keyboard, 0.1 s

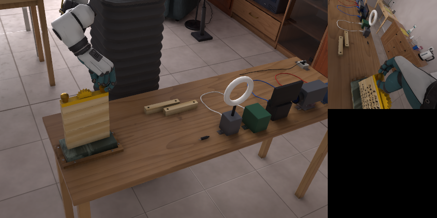R -150 700 957, -1 100 0, 97 1 -26, 20, tips 15 30 124, 24 65 125, 6 65 126, -10 40 63, -21 39 57. Base. Camera 968, 5 63 77, 100 -8 0

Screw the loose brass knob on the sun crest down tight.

> r1 e11 x15 thumb 0 1 -1 index 0 -2 -1 little 0 0 -1
